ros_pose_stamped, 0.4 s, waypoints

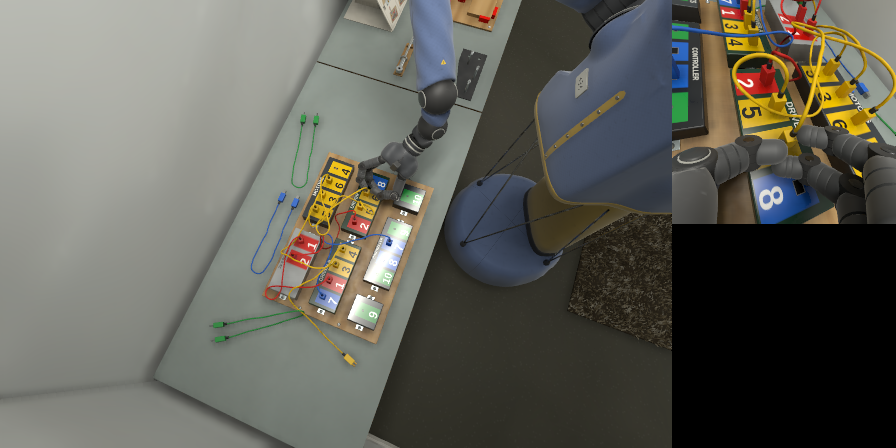R 685 144 910, 60 41 -68, 71 -66 23, 0, tips 0 -8 156, 15 21 163, -15 -1 156. Base. Camera 724 614 2005, 5 -32 -95, -100 -1 -5
pose: {position: {x: 0.6849, y: 0.1444, z: 0.9101}, orientation: {x: -0.823, y: -0.407, z: -0.393, w: 0.055}}
gripper: {position: 0.0000}
thumb: {thumb_x: 0.0000, thumb_y: -0.0081, thumb_z: 0.1557}
index: {index_x: 0.0152, index_y: 0.0213, index_z: 0.1630}
middle: {middle_x: -0.0152, middle_y: -0.0015, middle_z: 0.1557}
base: {forward: 0.0000, left: 0.0000, turn_left: 0.000}

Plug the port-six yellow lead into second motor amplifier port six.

pose: {position: {x: 0.6854, y: 0.1443, z: 0.9089}, orientation: {x: -0.825, y: -0.408, z: -0.387, w: 0.057}}
thumb: {thumb_x: 0.0000, thumb_y: 0.0070, thumb_z: 0.1461}
index: {index_x: 0.0152, index_y: -0.0029, index_z: 0.1499}
middle: {middle_x: -0.0152, middle_y: -0.0100, middle_z: 0.1507}
base: {forward: 0.0000, left: -0.0001, turn_left: 0.000}
